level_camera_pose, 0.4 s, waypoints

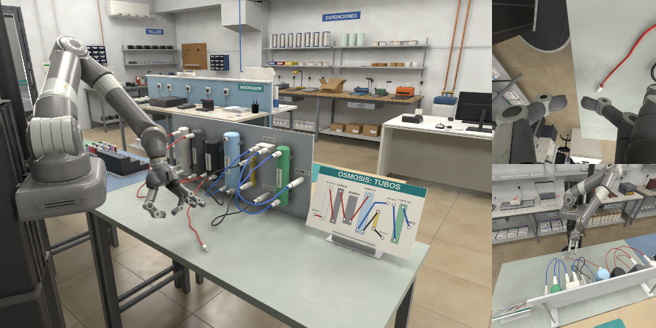R -275 537 1059, 18 93 -31, 74 8 67, 22, tips 0 -24 158, 30 125 157, 0 22 160, -30 125 157. Base. Camera 670, 0 31 95, 100 1 0
R431634515518593469574508567022t500500500i500500500m500500500r500500500 B500500500

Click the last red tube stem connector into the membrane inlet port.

R463650510519594473590495544022
